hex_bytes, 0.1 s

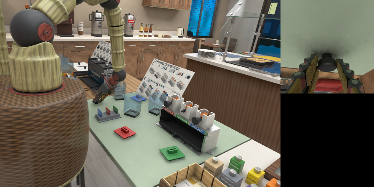R -241 545 1244, -52 76 38, -58 0 -81, 36. Base. Camera 1337, 3 36 93, 100 -8 0

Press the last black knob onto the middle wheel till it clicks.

7C87FD7BA800800800C96800800800
